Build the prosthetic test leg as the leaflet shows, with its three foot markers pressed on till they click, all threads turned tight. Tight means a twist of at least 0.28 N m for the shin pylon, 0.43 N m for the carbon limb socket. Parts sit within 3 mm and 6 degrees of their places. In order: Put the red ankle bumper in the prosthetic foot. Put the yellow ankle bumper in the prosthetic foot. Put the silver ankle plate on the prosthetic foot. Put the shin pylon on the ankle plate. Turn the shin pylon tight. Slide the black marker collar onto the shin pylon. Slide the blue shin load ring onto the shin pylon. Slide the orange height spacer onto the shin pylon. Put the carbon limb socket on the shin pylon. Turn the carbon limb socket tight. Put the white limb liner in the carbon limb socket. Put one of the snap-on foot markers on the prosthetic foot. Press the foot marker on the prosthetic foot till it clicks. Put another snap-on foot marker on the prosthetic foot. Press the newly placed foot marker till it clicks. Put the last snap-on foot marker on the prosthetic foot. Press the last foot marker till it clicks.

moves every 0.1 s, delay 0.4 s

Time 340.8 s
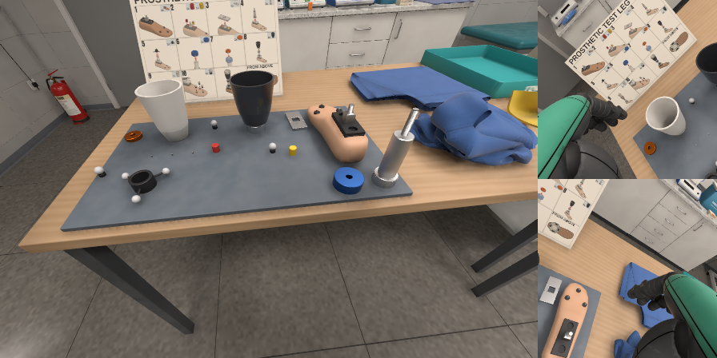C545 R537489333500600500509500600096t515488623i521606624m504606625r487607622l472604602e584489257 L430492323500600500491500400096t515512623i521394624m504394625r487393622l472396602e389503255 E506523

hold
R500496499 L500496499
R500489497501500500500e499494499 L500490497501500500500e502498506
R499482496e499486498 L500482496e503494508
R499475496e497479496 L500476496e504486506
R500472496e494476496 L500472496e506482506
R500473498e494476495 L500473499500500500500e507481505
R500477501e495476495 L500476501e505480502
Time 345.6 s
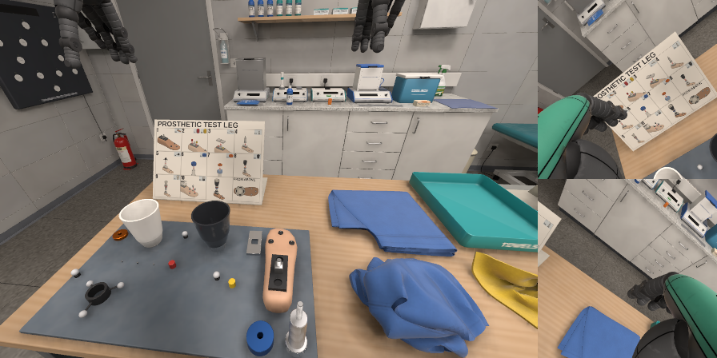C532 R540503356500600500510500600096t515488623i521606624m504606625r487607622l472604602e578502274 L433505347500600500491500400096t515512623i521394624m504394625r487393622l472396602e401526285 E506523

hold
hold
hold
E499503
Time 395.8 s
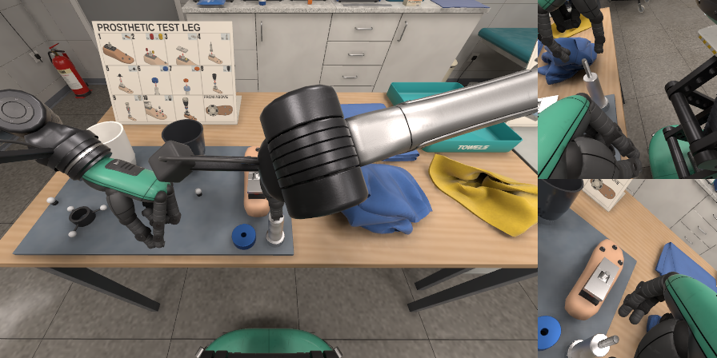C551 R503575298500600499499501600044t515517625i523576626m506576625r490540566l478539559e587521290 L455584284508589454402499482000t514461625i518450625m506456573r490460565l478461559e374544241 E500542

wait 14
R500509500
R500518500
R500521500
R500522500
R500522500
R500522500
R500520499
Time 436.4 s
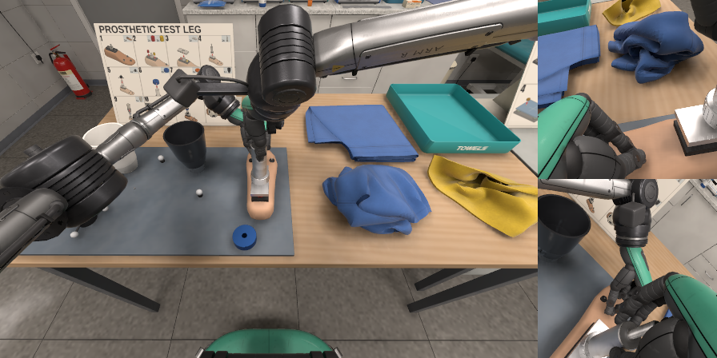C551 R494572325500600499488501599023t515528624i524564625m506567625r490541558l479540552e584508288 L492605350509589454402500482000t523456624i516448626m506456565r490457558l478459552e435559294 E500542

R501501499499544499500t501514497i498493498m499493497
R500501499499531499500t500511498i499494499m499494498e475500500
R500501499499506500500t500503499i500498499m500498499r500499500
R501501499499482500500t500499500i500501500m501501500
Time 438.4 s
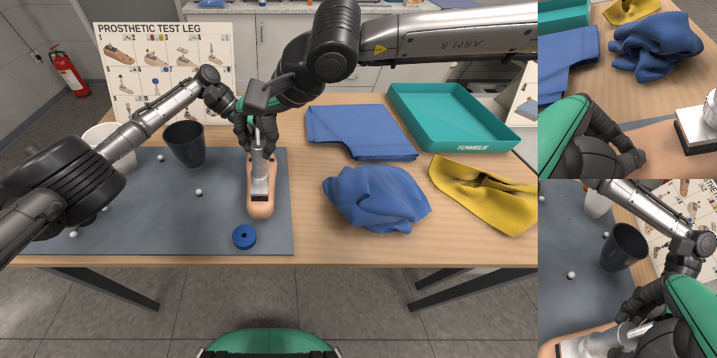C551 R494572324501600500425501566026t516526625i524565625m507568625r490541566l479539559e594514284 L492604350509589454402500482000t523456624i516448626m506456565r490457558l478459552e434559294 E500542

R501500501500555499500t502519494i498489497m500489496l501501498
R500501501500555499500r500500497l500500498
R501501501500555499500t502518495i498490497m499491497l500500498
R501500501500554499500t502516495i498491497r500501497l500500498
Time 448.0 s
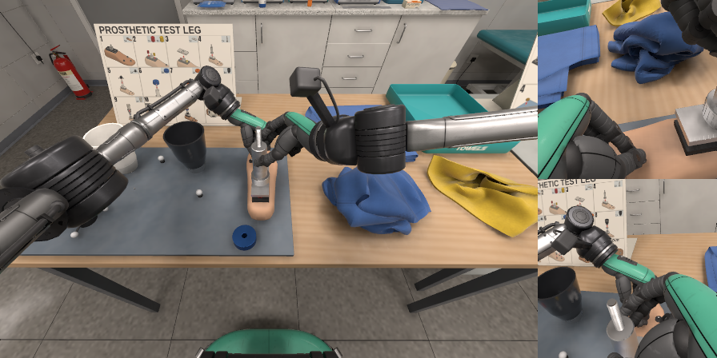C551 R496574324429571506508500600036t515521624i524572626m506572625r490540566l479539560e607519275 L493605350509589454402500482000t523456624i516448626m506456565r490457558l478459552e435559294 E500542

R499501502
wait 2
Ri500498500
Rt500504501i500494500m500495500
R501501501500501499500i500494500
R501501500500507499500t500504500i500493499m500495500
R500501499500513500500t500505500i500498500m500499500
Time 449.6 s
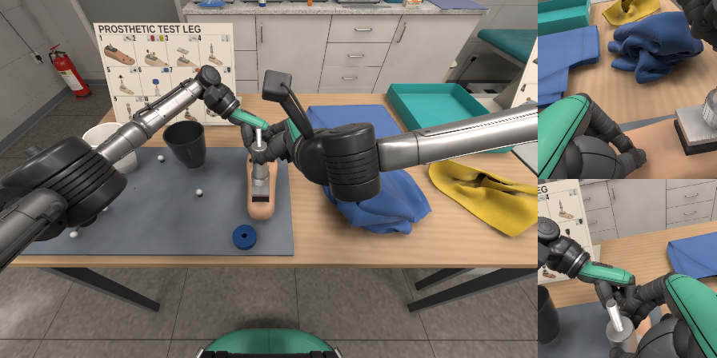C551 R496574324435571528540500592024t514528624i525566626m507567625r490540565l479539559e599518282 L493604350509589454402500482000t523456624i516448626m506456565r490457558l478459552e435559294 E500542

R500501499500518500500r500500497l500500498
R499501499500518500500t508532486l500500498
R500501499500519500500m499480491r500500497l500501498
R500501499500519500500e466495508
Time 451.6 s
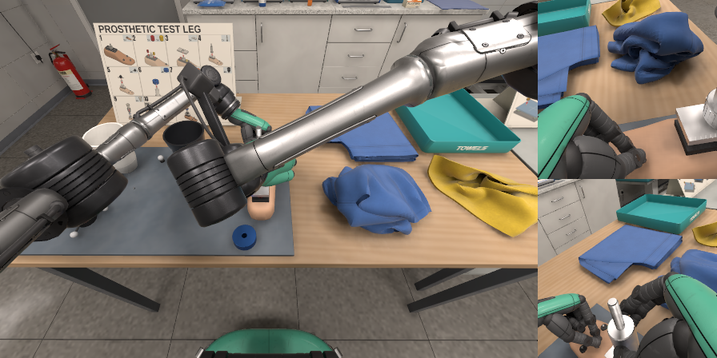C551 R495574324471571564591500540022t512531623i526566626m508569626r490543555l478542551e562514296 L493605350509588454402501482000t523455624i516448626m506456565r490457558l478459552e435559294 E500542

R500501502500498500500t501499500i500502500m500502500
Rt500498500i500502500m500503500
Rt502491500i499507499m500506499r500499504l501498502
R500500501500500500500t503491501i499505499m499503499l500499502
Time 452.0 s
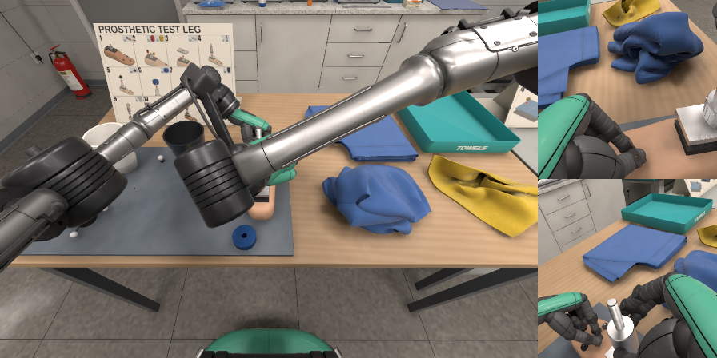C551 R495574324469571563590501544026t511528623i526568626m508570627r490543555l478542551e563513295 L493605350509589454402501482000t523455624i516448626m506456565r490457558l478459552e435559294 E500542

Rt503494501r500498507l500498505
Ri499500500r500499504
Rm500499500
R502497498r500500502l500500502e502495498 L498504499
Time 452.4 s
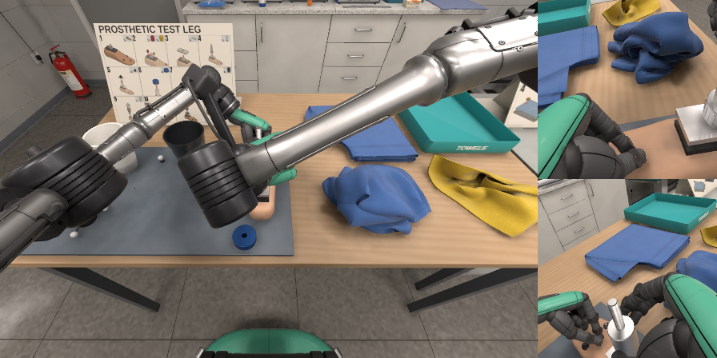C551 R495574324468571563589500545036t512523623i525573626m507575626r490542558l479541552e564513295 L493605350509589454402501482000t523455624i516448626m506456565r490457558l478459552e435559294 E500542

R505489492e503484494 L498493499
R508478487500498500500r500500502l501500502e506468486 L495478496500499501500t494497499i501506498
R509467485500494499500r500500502e513461479 L488464492500497500500t494511501i500492501m500500504r500500502l501502502
R508459489499490498500l501500502e527469478 L476465484500494500500t494523501i498474501m500500506r500502506l500501503
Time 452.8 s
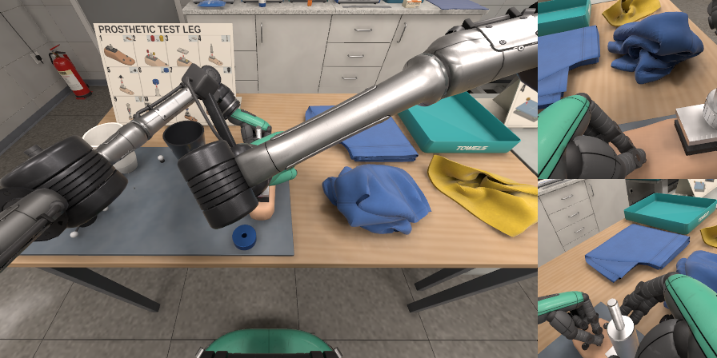C551 R495574324468571563589500545041t514519624i524574625m507575626r490541563l478539556e564513295 L493605350509589454402500482000t523455624i516448626m506456565r490457558l478459552e435559294 E500542

R505457497499486497500e534479478 L463479475500491500500t496527501i499473500m500500506r500501504l501501506
R503457504499483496500 L454489470499488500500t498523499i499480498m500500502
R502456507499482496500 L452492469499487499500m500500502r500500502l501501504
R502455506499482496500e538501481 L452492468499488499500t500506499m500500503l500500502
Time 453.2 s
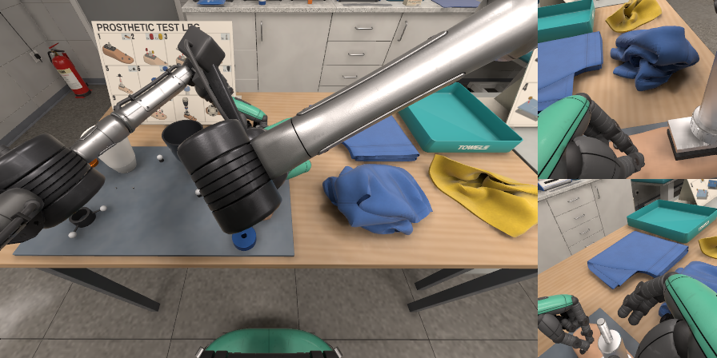C551 R498563318464571561586500551040t514519624i524574625m507574626r490541565l479539558e568501289 L489594347509589455402500479000t518461624i516443626m506456567r490458559l478460553e428558292 E500542

R503455506499482497500 L452492468499488500500t500502500r500500502l500500501
R504459508499481497500 L451493470499488500500r500500502
R505464513499481497500 L450495472499488500500e460480449
R506472521499482496500 L448499475499487500500r500501501e465474448
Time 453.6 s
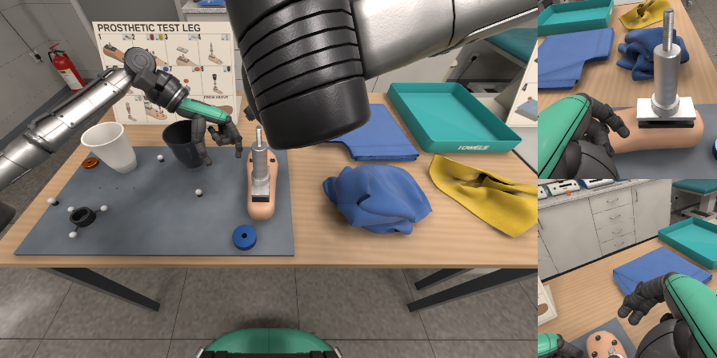C551 R499544319455574550571496570040t514519624i524574625m507574626r490541566l479539560e584495279 L470589335517589458408500462035t515487624i515418625m506456572r490459563l479461559e402560278 E500542

R508481529499482496500 L447502478499487500500e472470449
R511492534499482497500 L446506482499487499500
R513502536500482497500 L445509486499487500500
R511513533500482497500 L445513490499487500500
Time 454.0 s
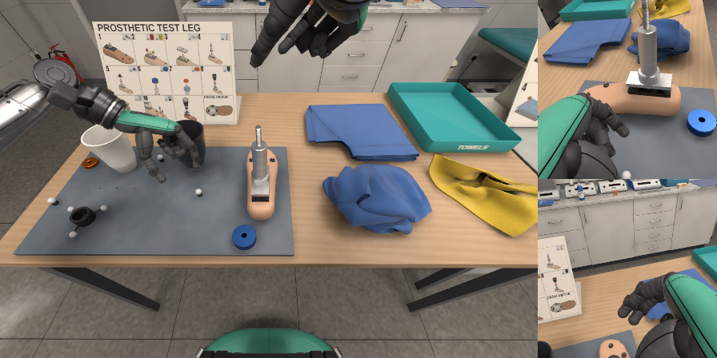C551 R501527323447578534549495587040t514519624i524574625m507574626r490541566l479539560e597497273 L450586322525589462416500446036t515489624i515418625m506456574r490459566l479461560e383555258 E500542

R508522527499482497500 L445516494499488500500
R505531519499482496500 L446519496499488500500
R503539512499482496500 L446520498500488500500
R502543507499482497500 L448520498500488501500
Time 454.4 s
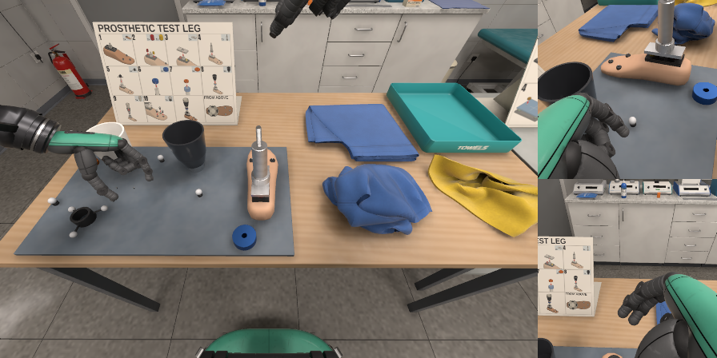C551 R505525337444581519523494597040t514519624i524574625m507574626r490541566l479539560e603504272 L427589315532589467429500430036t515489624i515418625m506456574r490460566l479461560e373542237 E500542

R501545505500482497500e503519504 L450519499500488501500
R501545505500482497500 L457517499500490500500
R501544505499482496500 L468512499500493500500
R501543505499482496500 L481507499500496501500
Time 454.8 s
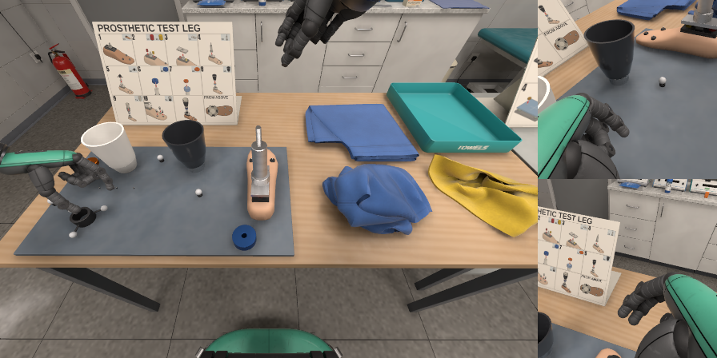C551 R507539343446584502496495600040t514519624i524574625m507574626r490541566l479539560e606513274 L403597313538588473443500418036t515488624i515418625m506456574r490460566l479461560e372533228 E500542

R500541505499483497500 L493503500
R501535504499486498500 L499501500
R501526503500490498500
R500515501500494499500
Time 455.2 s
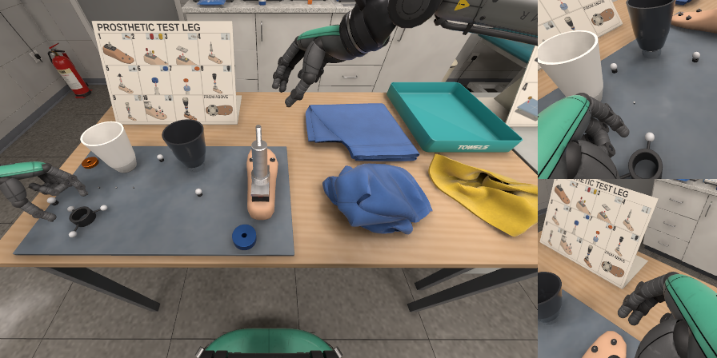C551 R507558345452587487469497595040t514519624i524574625m507574626r490541566l479539560e607522276 L387603313541588479454500411036t515488624i515418625m506456574r490460566l479461560e372532227 E500542

R500506500500497499500
hold
hold
hold
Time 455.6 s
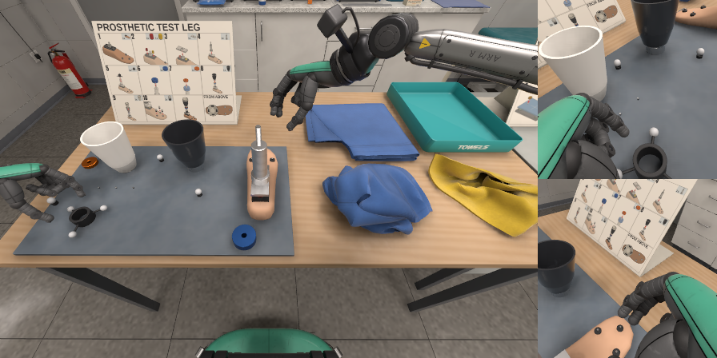C551 R508571346458588477452500588040t514519624i524574625m507574626r490541566l479539560e604530280 L386603313541589479454500411036t515488624i515418625m506456574r490460566l479461560e372532227 E500542

hold
R500499499
R500498499
hold
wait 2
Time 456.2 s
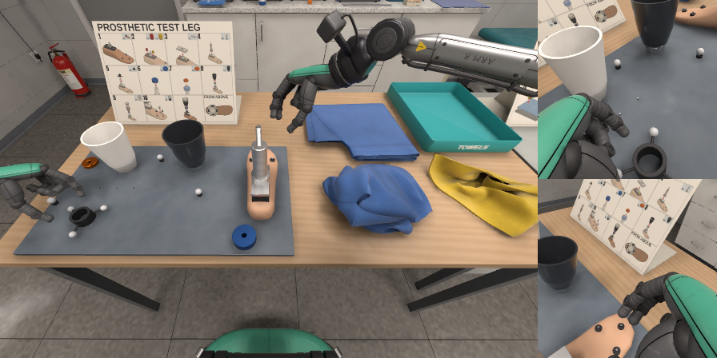C551 R508572346459588477450500587040t514519624i524574625m507574626r490541566l479539560e604531280 L386603313541589479454500411036t515488624i515418625m506456574r490460566l479461560e372532228 E500542

Rt501499501i500502501m500499499
Rt500493502i498509502m499490495
Rt500482502i495520501m498478480
Rt500475499i495525498m499472461
Rt501477497i494520496m501482457
Rm501494473
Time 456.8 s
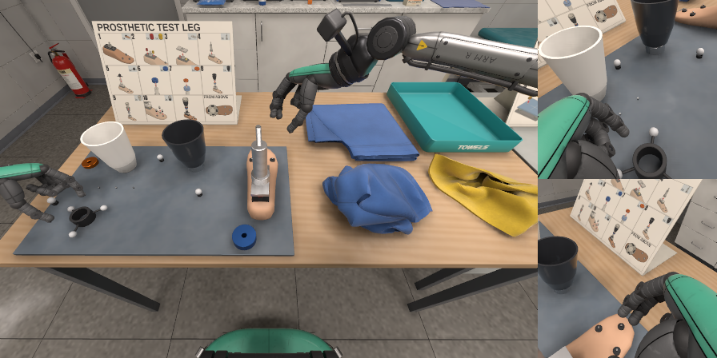C551 R508572346459588477450500587042t515518625i524576626m507573625r490541566l479539560e604530280 L386603313541589479454500411036t515488624i515418625m506456574r490460566l479461560e372532228 E500542

Rm501499490
Rm500500497
hold
Rm500500499
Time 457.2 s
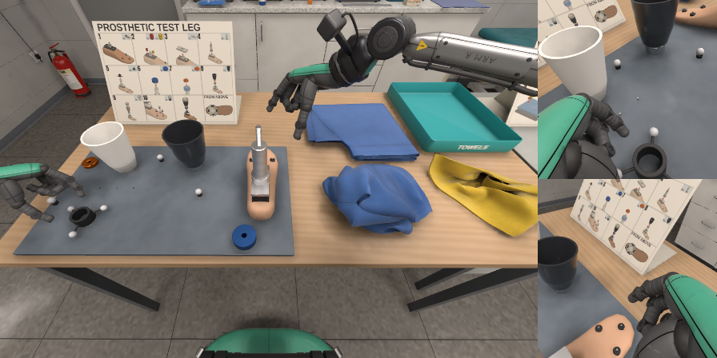C551 R508572346459588477450500587068t515491624i517603624m506544580r490541566l479539560e604530280 L386603313541589479454500411036t515488624i515418625m506456574r490460566l479461560e372532228 E500542

Rt500502501i499493502
Rt499507502i499486502 L503504499
Rt500512501i500484501 L506510497
Rt500513501i500490500 L508513496
Rt500510500 L508514497
Rt500499500i500497500 L507513497
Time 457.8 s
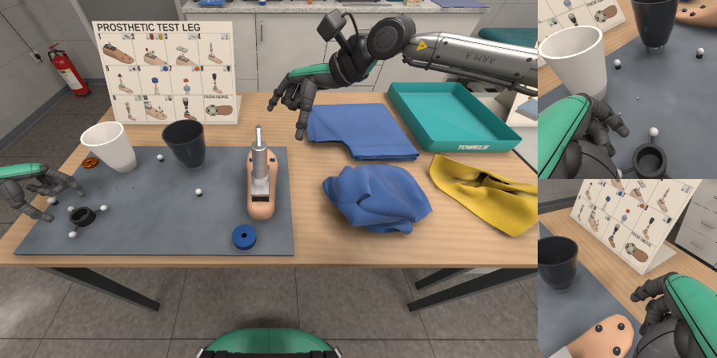C551 R508572346459588477450500587069t515489623i515601625m506544574r490541566l479539560e604530280 L386603313541589479454500411036t515488624i515418625m506456574r490460566l479461560e372532228 E500542

Rt500504500i500492500m500500498r500500499l500500499 L505511497
Rt500502499i500501500m500499500r500499500l500499500 L503506498
Rt500502499i500503500m500500501
Rt500499500i500503500m500500501r500500501
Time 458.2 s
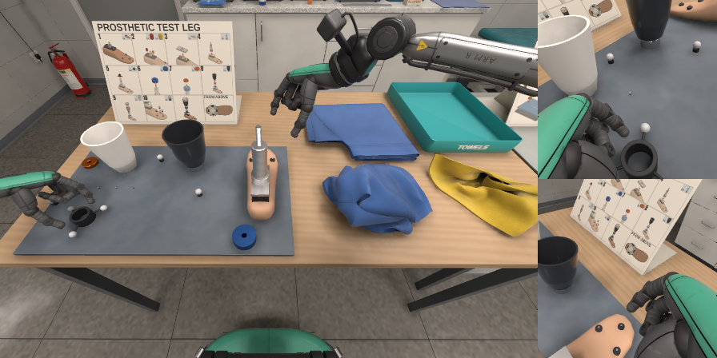C551 R508572346459588477450500587048t515503625i515588625m506544574r490541566l479539560e604530280 L390609312541589479454500411036t515488624i515418625m506456574r490460566l479461560e372533228 E500542

Rt500501500i500501500 Lt500498500i500502500
Rt500502500 Lt500495500i500505500
Li500505500
Lt500496500i500505500
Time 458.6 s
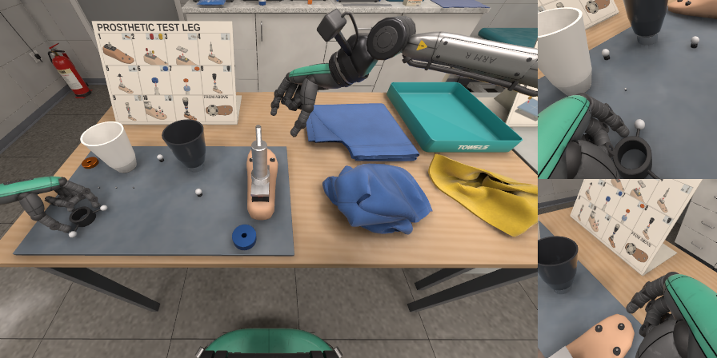C551 R508572346459588477450500587046t515504624i515587625m506543574r490540566l479539560e604530280 L391611311541589479454500411036t515488624i515418625m506456574r490460566l479461560e372533228 E500542

Lt500496500i500505500
Li500505500
Lt500496500i500504500
Lt500496500i500499500
Lt500497500i500503500
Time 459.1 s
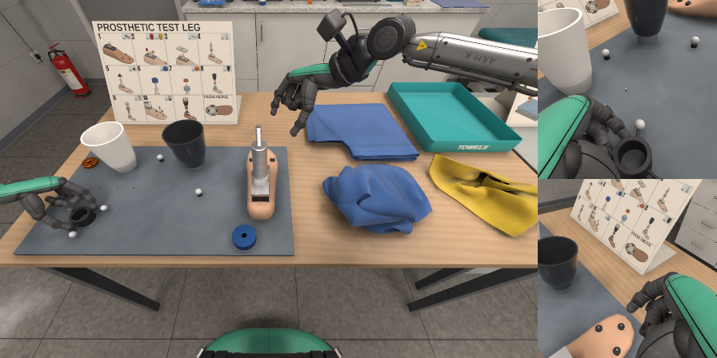C551 R508572346459588477450500587045t515506624i515587625m506543574r490540566l479539560e604530280 L391611311541589479454500411028t515483624i515424625m506456574r490460566l479461560e372533228 E500542

Lt500491498i501510498m500500498r500500498l500500498
Lt501486497i502517496m500500497r500500497
Lt501484497i502517496m500500497r500500497l501500497
Lt501483496i502517496m500500497r500500497
Lm500500497r500500497l501499498
Lt501488498i501511498m500500497r500500497l500500498
